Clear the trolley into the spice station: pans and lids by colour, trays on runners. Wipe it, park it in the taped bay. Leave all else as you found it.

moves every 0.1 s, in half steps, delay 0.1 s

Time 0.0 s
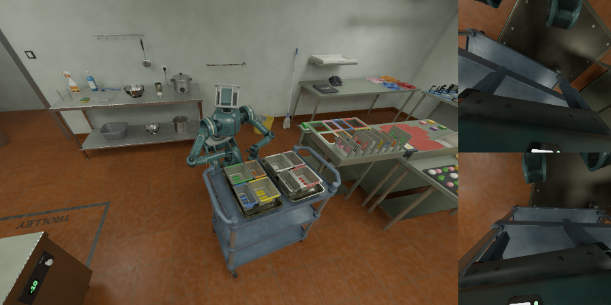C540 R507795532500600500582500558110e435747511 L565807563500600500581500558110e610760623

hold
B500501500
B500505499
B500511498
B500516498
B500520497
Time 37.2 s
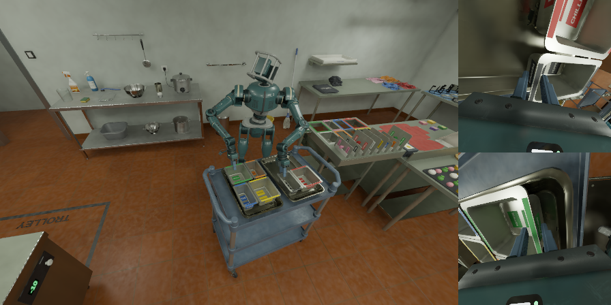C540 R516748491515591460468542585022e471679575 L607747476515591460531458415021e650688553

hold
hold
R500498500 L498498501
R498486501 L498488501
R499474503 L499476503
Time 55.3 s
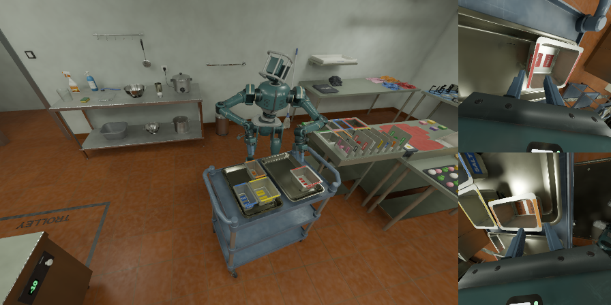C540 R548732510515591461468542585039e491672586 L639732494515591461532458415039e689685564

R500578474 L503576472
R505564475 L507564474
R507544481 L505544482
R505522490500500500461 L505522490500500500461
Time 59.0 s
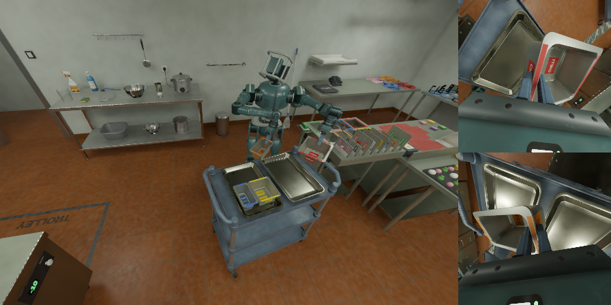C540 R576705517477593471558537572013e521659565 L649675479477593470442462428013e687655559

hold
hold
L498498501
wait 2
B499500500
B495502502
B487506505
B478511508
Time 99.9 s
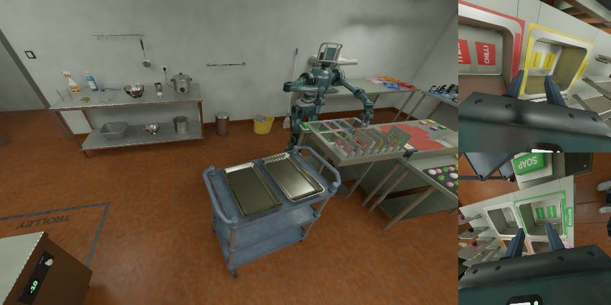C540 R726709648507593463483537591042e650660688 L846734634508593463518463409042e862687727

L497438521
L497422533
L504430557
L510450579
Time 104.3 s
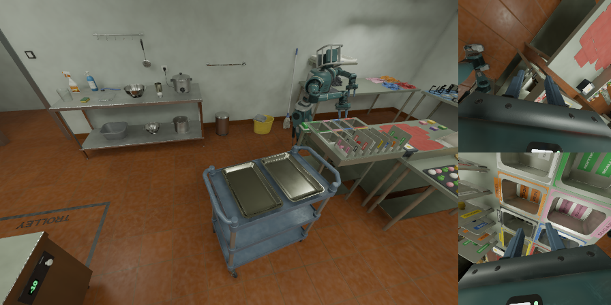C540 R780706627530591471447541574046e690660628 L863706753524593471560462429042e846664843

R541412426502530448500
R538408423502530444500
R531406423501528447500
R522404424501526450500
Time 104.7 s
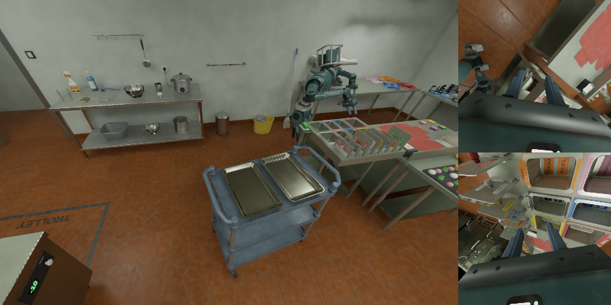C540 R787688612553577464480553582046e685660631 L863706753524593471560462429042e846664843

R512402423500524448500
R502402422498522449500
R493404423497520452500
R486404423497520454500
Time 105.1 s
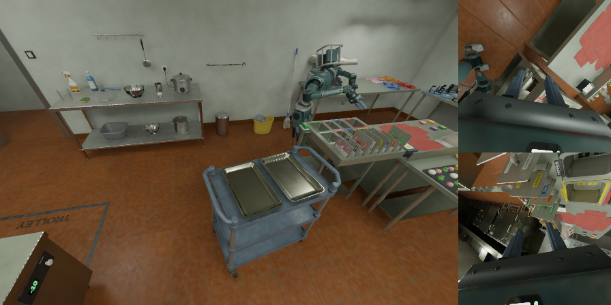C540 R789666595571552452516554582046e680659633 L863706753524593471560462429042e846664843

R475404421496518453500
R466408425494516454500
R457412426491516456500
R450414423489516457500
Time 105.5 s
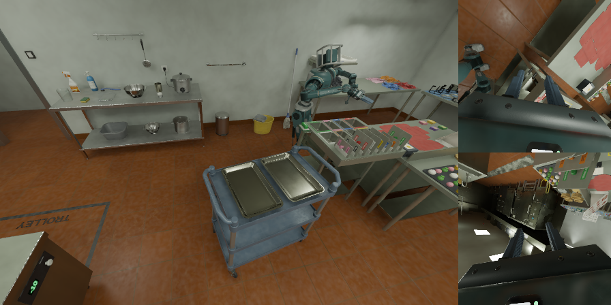C540 R782645578577523440545547576046e676659636 L863706753524593471560462429042e846664844

R441418424488516460500
R441428431488514463500
R461460458490508478500
R487488487
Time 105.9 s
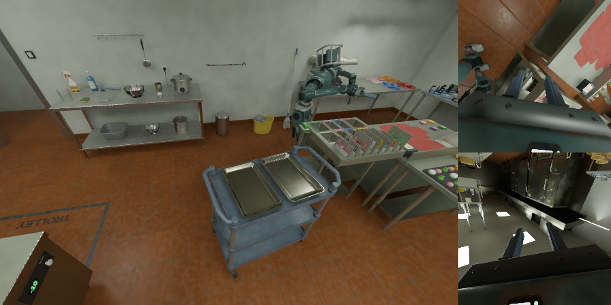C540 R770629562573496432565537567046e672659638 L863706753524593471560462429042e846664844

R499498498500502500500
hold
hold
R515458526485484484500
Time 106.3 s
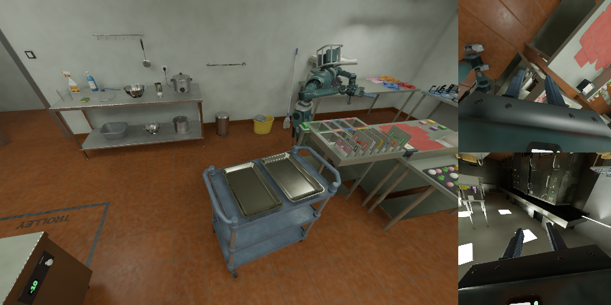C540 R769628562572495431565537566046e672659638 L863706753524593471560462429042e846664844

R526416555469470467500
R521406570464466463500
R508412571463466464500
R487432561465472468500
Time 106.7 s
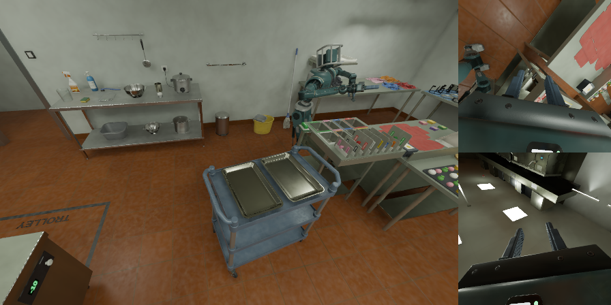C540 R773609576580460456558539571046e672659639 L863706753524593471560462429042e846664843

R469460541469478475500
R452506495479494490500
R442550451489510505500
R438572433493518512500
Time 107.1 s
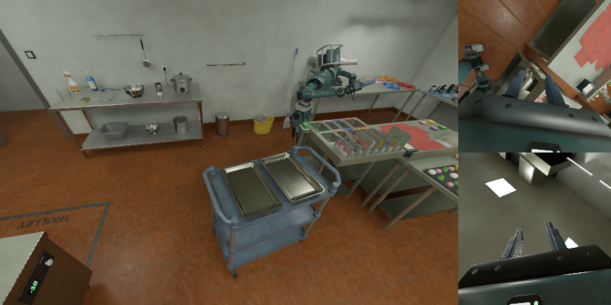C540 R764609576579448468558546567046e668659642 L863706753524593471560462429042e846664843

R441578434494518513500
R443582437495518518500
R448586441496516519500
R451592446497514521500
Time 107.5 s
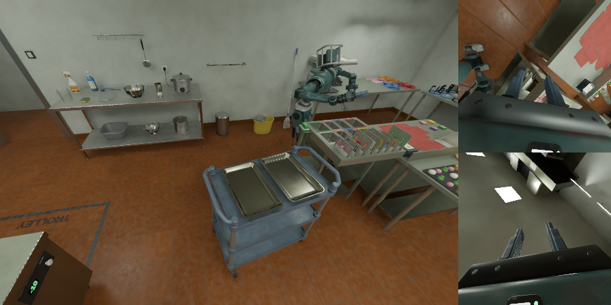C540 R752625564580455461560555558046e664659645 L863706753524593471560462429042e846664844

R453596449498514523500
R456602454497512525500
R461604461498510530500
R466608465499508532500
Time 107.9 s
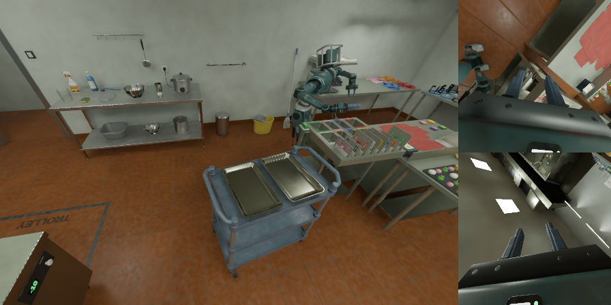C540 R742647553583469454553567551046e664658646 L863706753524593471560462429042e846664844

R469612470501504535500
R472616475505502537500
R473620480507502541500
R479620485511498543500
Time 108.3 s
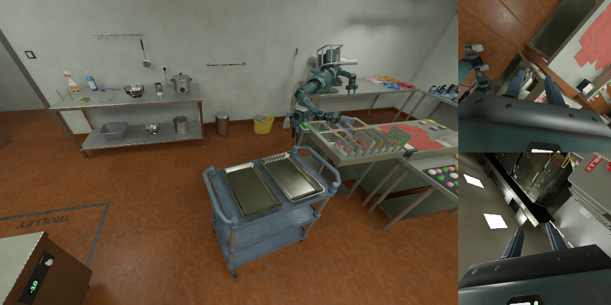C540 R735673547587494451534579551046e666658644 L863706753524593471560462429042e846664844

R481624489515496545500
R484624494520496546500
R484622498525496546500
R486622504528496546500
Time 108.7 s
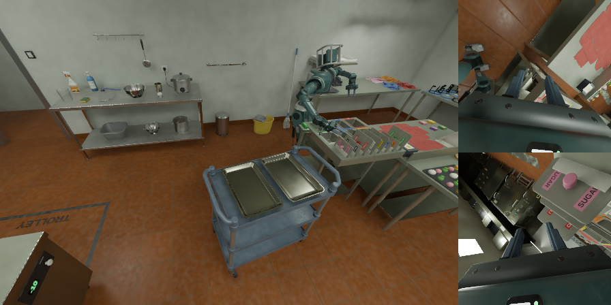C540 R730703545583535457502576565046e671661639 L863706753524593471560462429042e846664844

R487614506528498544500
R491572504518500529500
R497528502509500513500
R499504503
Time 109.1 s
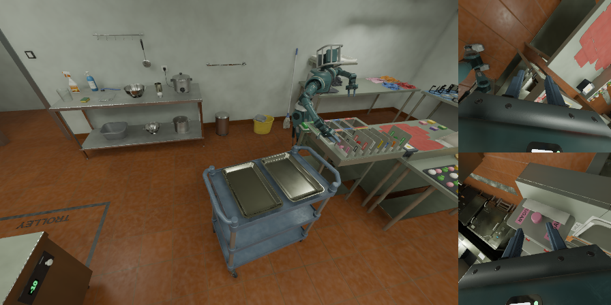C540 R728720546573558464486565575046e675665636 L863706753524593471560463429042e846664844

hold
hold
hold
R527524487500500500497
R553546475
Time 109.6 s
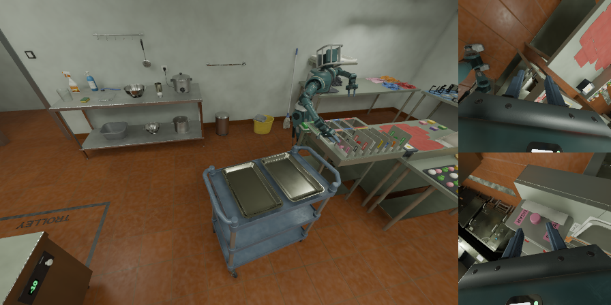C540 R728720546573559464485564575046e676665636 L863706753524593471560462429042e846664843

R556548473498500501500
R543536477
R527522487e537516483
R515512493
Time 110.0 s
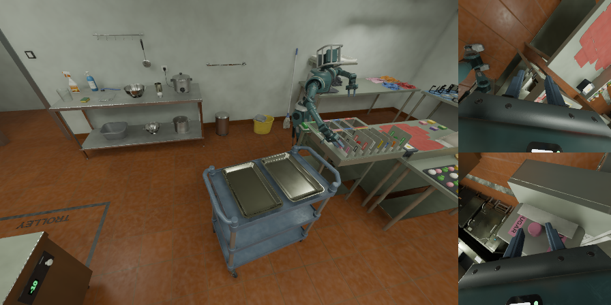C540 R738729541573559464485564575043e687673631 L863706753524593471560463429042e846664843

R507504496
hold
hold
R503502501500500500460
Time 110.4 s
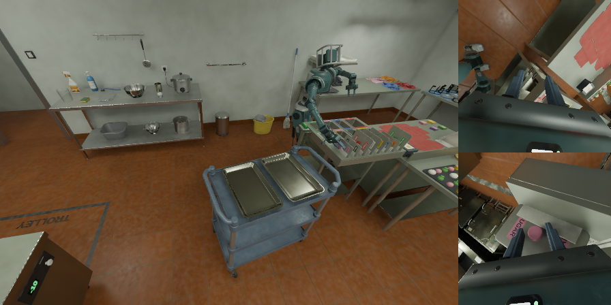C540 R740731540572559464485565575043e690674630 L863706753524593471560462429042e846664843

R503502501500500500460
R504500500499500498461
R504500500
hold
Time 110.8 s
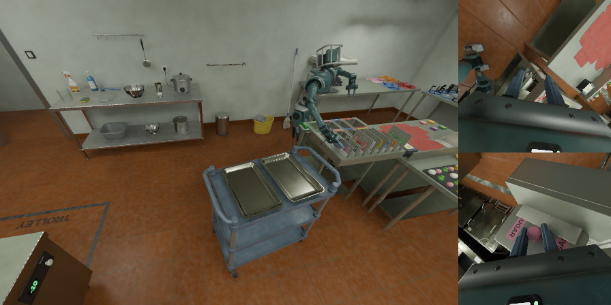C540 R740731540572559464485565575027e690674630 L863706753524593471560462429042e846664844

hold
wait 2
R503472501
R503444501499498498500
R501428509493494497500
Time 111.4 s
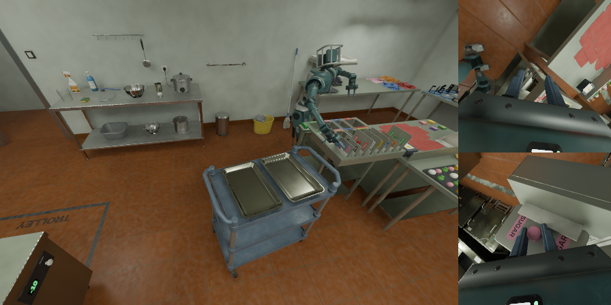C540 R740727540572559464484565575027e689673630 L863706753524593472560463429042e846664844

R498434518486486497500
R494448535472470494500
R495462548460458490500
R494470554455454489500
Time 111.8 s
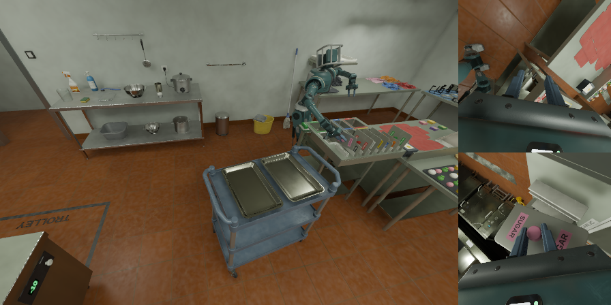C540 R740715546580551468475576560027e681667633 L863706753524593471560463429042e846664844

R494474556453454490500
R495478558454454492500
R495480558454454492500
R496484557455454489500
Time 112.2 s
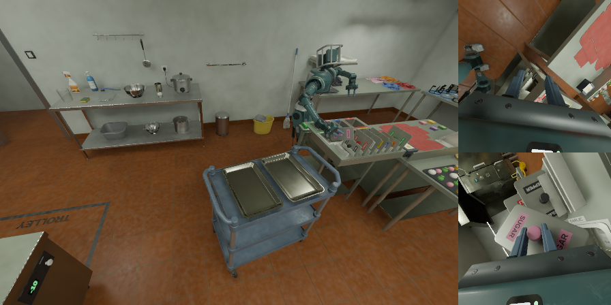C540 R739708560593535487467593513027e675664637 L863706753524593471560462429042e846664844

R497488559455454489500
R499492560454454492500
R500494562454454492500
R502498563454454492500
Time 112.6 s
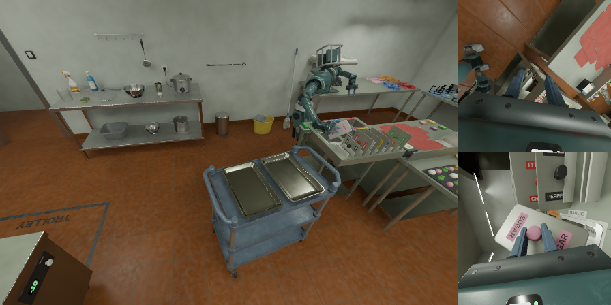C540 R739707572596528507475593475027e674664637 L863706753524593471560463429042e846664844

R505502563453452490500
R508506564453452490500
R512510563454454492500
R515512564456454490500
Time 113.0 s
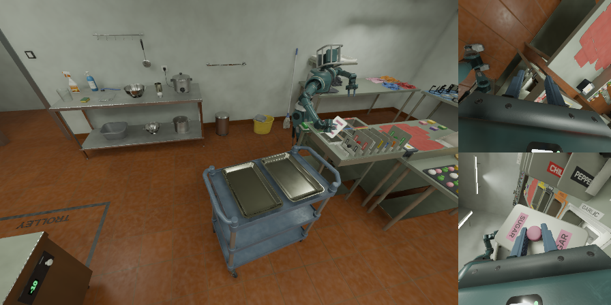C540 R740707586591528532497578438027e675664636 L863706753524593471560463429042e846664844

R520516564456454490500
R527520564454454492500
R532522568453454490500
R539526568455454489500
